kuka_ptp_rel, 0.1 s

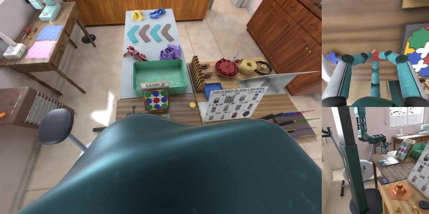R joints -5 -9 97 25 -55 139, 379 66 56, 1 1 -100, -79 -61 -1, 14, tips 0 -18 152, 15 9 151, -10 6 152. Torso joints 797. Base. Camera 84 -24 909, 37 -16 -91, -40 -92 0

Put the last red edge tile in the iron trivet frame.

PTP_REL {A1 5.83, A2 -2.00, A3 1.65, A4 2.99, A5 -2.99, A6 -6.22}
GRIP(0.4)
